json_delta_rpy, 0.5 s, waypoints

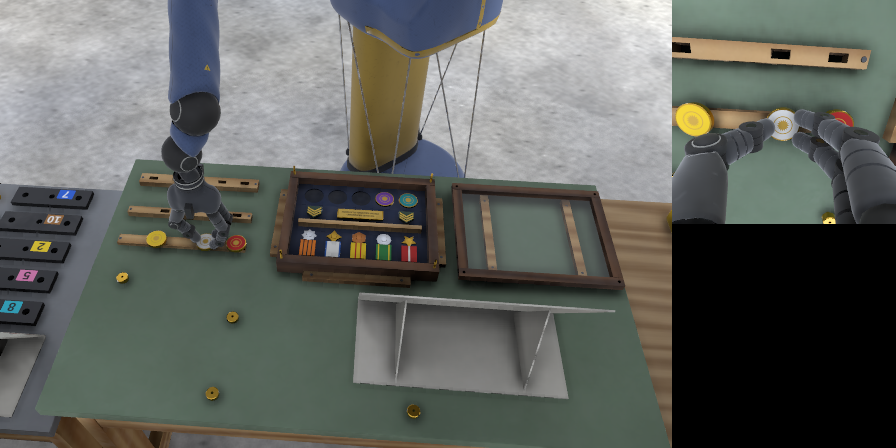R 352 -981 38, 0 0 -100, 64 76 0, 21, tips 0 -23 176, 15 21 178, -15 21 179. Base. Camera 1185 -1227 1094, -51 38 -78, 59 81 1

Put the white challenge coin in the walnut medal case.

{"arm": {"position": {"x": 0.4, "y": -0.5, "z": 8.9}, "grip": 0.03, "thumb": {"thumb_x": 0.0, "thumb_y": 24.8, "thumb_z": -10.7}, "index": {"index_x": 0.0, "index_y": -20.3, "index_z": -7.8}, "middle": {"middle_x": 0.0, "middle_y": -21.3, "middle_z": -8.0}}, "base": {"forward": 0.1, "left": 0.0, "turn_left": 0.0}}
